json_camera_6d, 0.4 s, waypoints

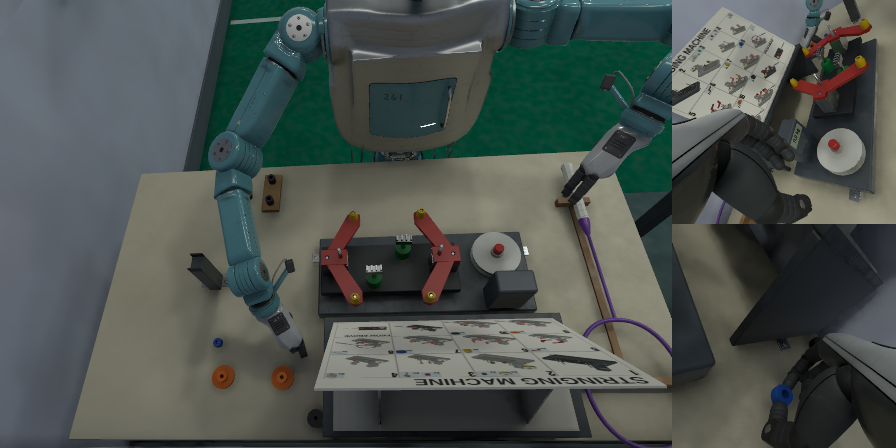R -94 268 946, 8 47 88, 50 75 -44, 7, tips 17 31 106, 18 63 107, 6 44 64. L 476 -75 798, 9 47 88, 68 -67 29, 40, tips 15 -19 124, 24 -74 125, 6 -74 125. Base. Camera 972, -9 -47 -88
{"right": {"position": [-0.094, 0.268, 0.946], "rotation": [0.863, -0.476, 0.170, 0.498, 0.746, -0.441], "gripper": 0.007, "thumb": [0.017, 0.031, 0.106], "index": [0.018, 0.063, 0.107], "middle": [0.006, 0.044, 0.064]}, "left": {"position": [0.476, -0.075, 0.798], "rotation": [-0.726, -0.574, 0.379, 0.682, -0.670, 0.292], "gripper": 0.040, "thumb": [0.015, -0.019, 0.124], "index": [0.024, -0.074, 0.125], "middle": [0.006, -0.074, 0.125]}, "base": [0.000, 0.000, 0.000]}

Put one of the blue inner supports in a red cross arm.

{"right": {"position": [-0.101, 0.221, 0.859], "rotation": [0.864, -0.474, 0.170, 0.497, 0.746, -0.443], "gripper": 0.000, "thumb": [0.018, 0.036, 0.104], "index": [0.018, 0.058, 0.105], "middle": [0.006, 0.045, 0.063]}, "left": {"position": [0.476, -0.076, 0.798], "rotation": [-0.726, -0.574, 0.379, 0.682, -0.670, 0.293], "gripper": 0.040, "thumb": [0.015, -0.019, 0.124], "index": [0.024, -0.074, 0.125], "middle": [0.006, -0.074, 0.126]}, "base": [0.000, 0.000, 0.000]}
